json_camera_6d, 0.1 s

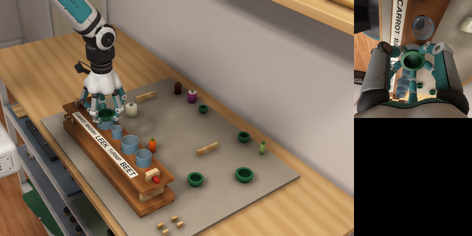R -213 -14 1282, -4 81 58, 100 5 -1, 52, tips 0 -33 146, 32 -11 146, 20 27 147, -20 28 146, -33 -11 147. Base. Camera 1729, 4 -82 -58
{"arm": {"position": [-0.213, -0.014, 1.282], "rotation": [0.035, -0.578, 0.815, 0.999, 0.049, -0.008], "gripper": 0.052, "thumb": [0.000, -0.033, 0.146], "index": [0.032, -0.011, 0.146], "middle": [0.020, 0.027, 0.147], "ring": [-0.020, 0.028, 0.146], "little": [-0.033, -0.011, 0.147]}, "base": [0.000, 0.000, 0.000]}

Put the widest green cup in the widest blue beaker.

{"arm": {"position": [-0.213, -0.011, 1.282], "rotation": [0.035, -0.579, 0.815, 0.999, 0.048, -0.009], "gripper": 0.052, "thumb": [0.000, -0.034, 0.146], "index": [0.033, -0.011, 0.146], "middle": [0.020, 0.028, 0.147], "ring": [-0.020, 0.029, 0.146], "little": [-0.034, -0.011, 0.147]}, "base": [0.000, 0.000, 0.000]}
